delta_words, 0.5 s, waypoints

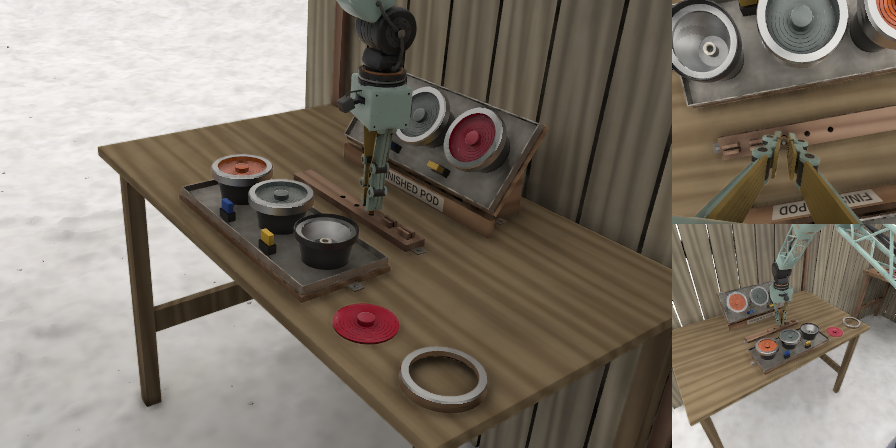R 103 625 1323, 0 100 0, -30 0 95, 11. Base. Camera 679, 2 46 89, 100 -5 0

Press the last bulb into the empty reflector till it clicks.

R left 28 up 52 near 55 tipaway 0 close 11 B500500500
